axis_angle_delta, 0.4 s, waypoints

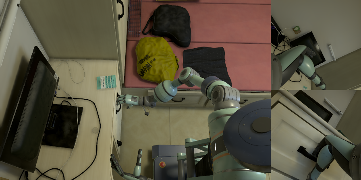R 578 -401 630, 75 -3 -66, 66 -5 75, 70, tips 17 -29 115, 21 56 126, 4 56 125, -13 56 122. L 492 39 1136, 21 -96 17, -98 -20 5, 96, tips 15 12 123, 21 -106 124, 4 -106 125, -13 -107 122. Camera 444 273 2237, 2 -44 -90, -100 -3 0

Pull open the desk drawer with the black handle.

right position: 0.0 0.0 -2.6; rotation: -0.64 -0.08 -0.77 0.1; gripper: 7.1; thumb: 0.0 0.0 0.0; index: 0.0 0.0 0.0; middle: -0.1 0.3 0.1; ring: 0.0 0.0 0.0
left position: 0.0 0.0 0.0; rotation: 0.05 -0.87 -0.48 0.1
